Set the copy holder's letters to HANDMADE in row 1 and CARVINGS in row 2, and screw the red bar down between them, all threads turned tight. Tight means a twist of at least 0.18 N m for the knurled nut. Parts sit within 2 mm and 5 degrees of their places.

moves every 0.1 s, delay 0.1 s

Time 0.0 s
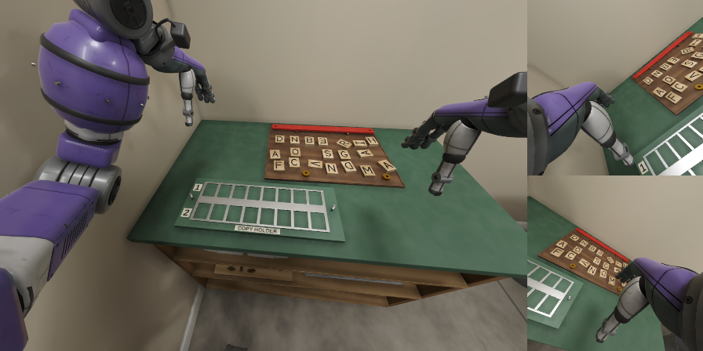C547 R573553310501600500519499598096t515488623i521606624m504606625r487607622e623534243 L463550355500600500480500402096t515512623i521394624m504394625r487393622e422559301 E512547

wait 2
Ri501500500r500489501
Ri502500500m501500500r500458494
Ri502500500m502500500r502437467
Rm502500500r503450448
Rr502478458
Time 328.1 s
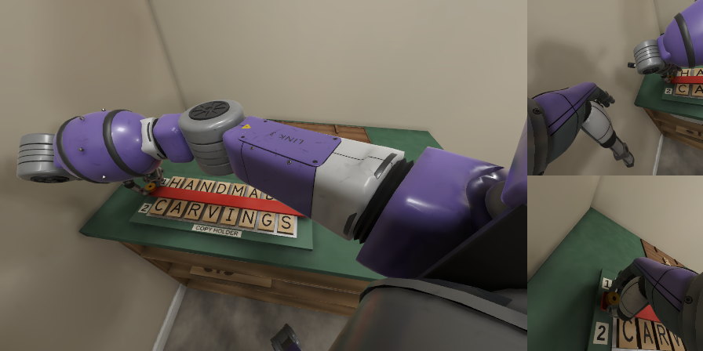C547 R420597333500600501537499593022t512526624i523564626m506563625r490543556e485539311 L403549263500600500565500424096t515512623i521394624m504394625r487393622e394545189 E460547

R500501500499454499500t501496500i500505500m500505500r500499502e536492531
R501501500499451499500t502497500r500499505
R501500500499450500500t502498500i501503500r500499505
R500500500499450501500t502501500r500499506e539495523
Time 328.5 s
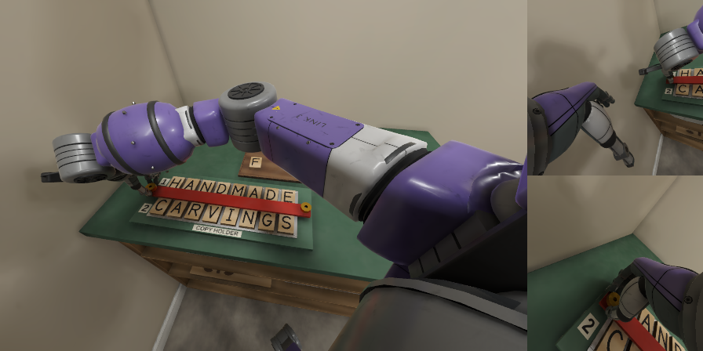C547 R419597333500600501476499597030t514523624i523568626m506567625r490542558e499537323 L403549263500600500565500424096t515512623i521394624m504394625r487393622e394545189 E460547

R500500500499451501500i501500500r500499505
R501500500499458500500r500499504
R500500501500468500500t500501501
R500499501500482501500t500501501e509497504
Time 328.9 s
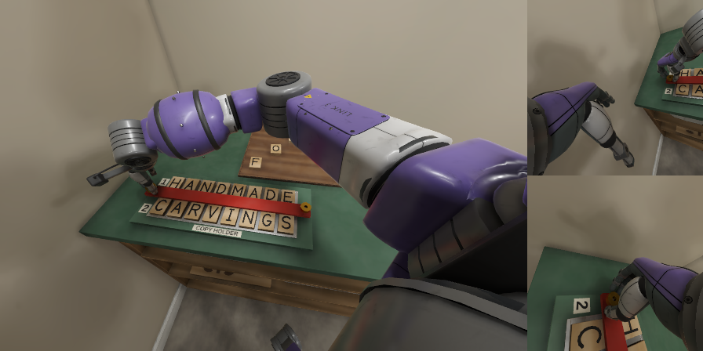C547 R420597332500600500417500555030t515524624i524569626m506569625r490541565e514536332 L403549263500600500565500424096t515512623i521394624m504394625r487393622e394545189 E460547

Rt500501500r500500501
hold
hold
R500500500499502500500t500506500i500493500m501495500
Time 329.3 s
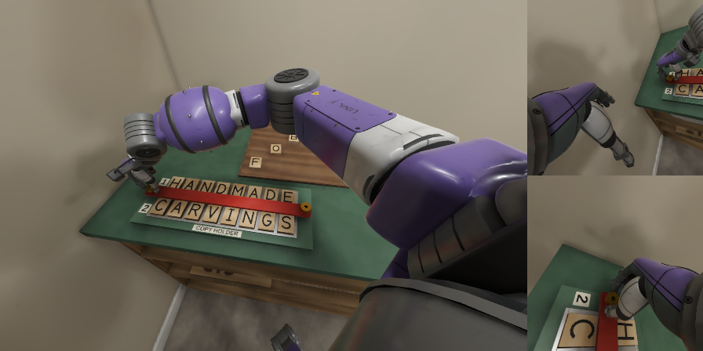C547 R420597332499600501411499546030t515524625i524569626m506569625r490540566e515535332 L403549263500600500565500424096t515512623i521394624m504394625r487393622e394545189 E460547

R500500500499505499500
R499500500500514499500t500501500i500493500m500495500
R499500500500524500500t500499499i500493499m500494499
R499501500500532500500i499498499m500494500
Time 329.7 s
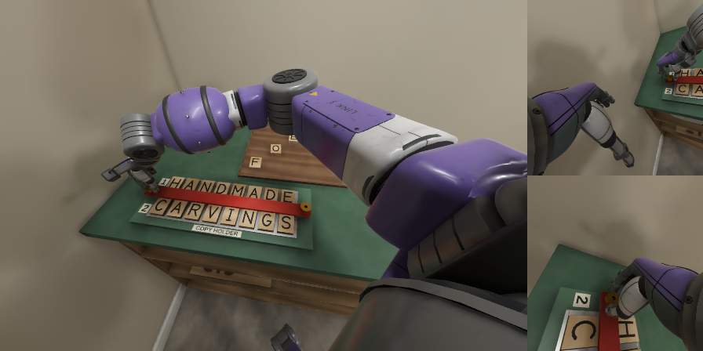C547 R420597332500600500416500555023t514526625i524563626m507564626r490540566e514535332 L403549263500600500565500424096t515512623i521394624m504394625r487393622e394545189 E460547

R500501499500537500500m500498500e476501489
R501501499501540499500t501514497i499494498m499496498r500500499
R501501500501539499500t502523494i498489497m499490495r500500497
R500501500500540499500t503530490i498485495m499485492
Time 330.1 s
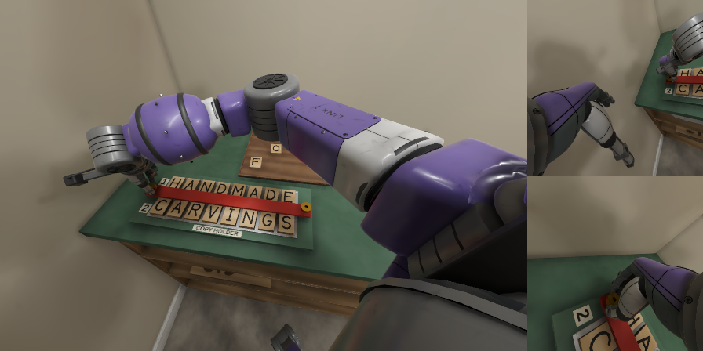C547 R420597332499600500454500589021t515526624i524561625m506562626r490540566e505536327 L403549263500600500565500424096t515512623i521394624m504394625r487393622e394545189 E460547

R500501499500539499500r500500497e469504477
R501500499500539499500r500500497
R500500499500538499500
R500501499500534499500r500500497
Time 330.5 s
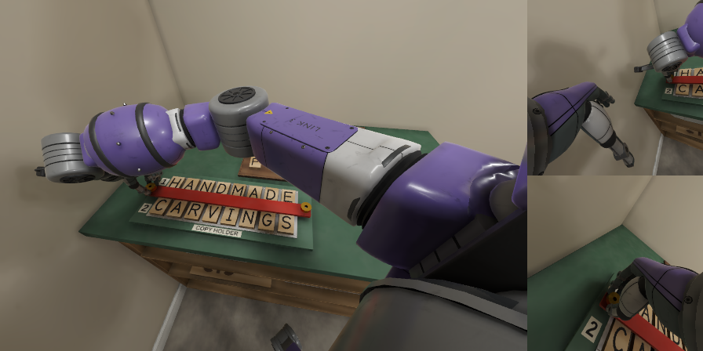C547 R420597333500600500509500600018t514528624i525559625m506562625r490541562e492538318 L403549263500600500565500424096t515512623i521394624m504394625r487393622e394545189 E460547

R500501498500526499500
R500501499500515500500r500501497
hold
hold
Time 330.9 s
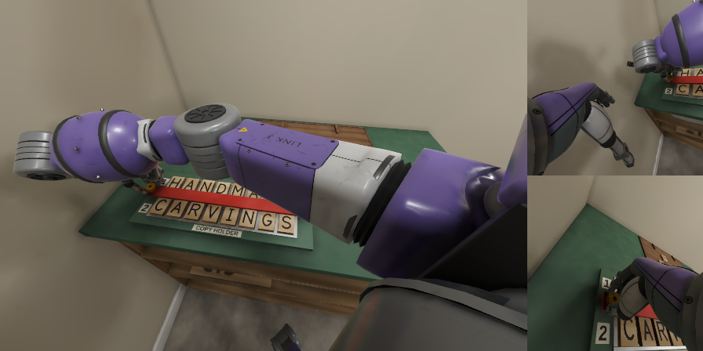C547 R420597333500600500547500588018t513528624i525559625m506562625r490541558e483540308 L403549263500600500565500424096t515512623i521394624m504394625r487393622e394545189 E460547

R500500499500497500500t503521494i497490497m500488495r500501499
R499500499500494500500t501507499i499496499m500496499r500500501
R499500499500483500500t500499500i500500499m500501500e513496515
R499501500500471500500t500499500i500501500r500499501
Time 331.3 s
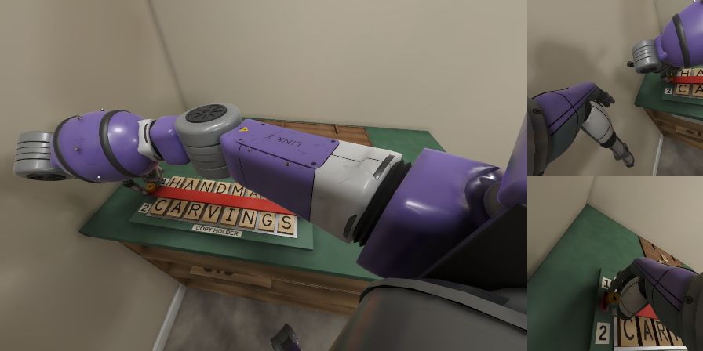C547 R420597332500600500542500591019t514528624i525560626m506563626r490542558e485540311 L403549263500600500565500424096t515512623i521394624m504394625r487393622e394545189 E460547

R500501500500460500500t500498499i500501499m500501499
R500500500500454500500t499498500i500502500m500501500e537492532
R500500500499451500500t500496500i500506500m500505500r500500501
R500500501499450500500i500508500m500504500r500499504
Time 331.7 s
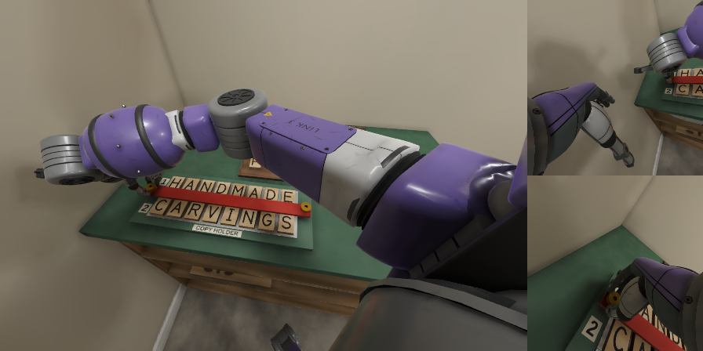C547 R420597332500600501493499600024t514525624i526562625m506565625r490541558e495538320 L403549263500600500565500424096t515512623i521394624m504394625r487393622e394545189 E460547

R501500501499451501500t501499500i499506500r500499506e538495523
R501499501499451501500t501502500i498503500
R500499501500459501500i499500500r500500503
R499499500500469502500i499499500r500500502e517497507
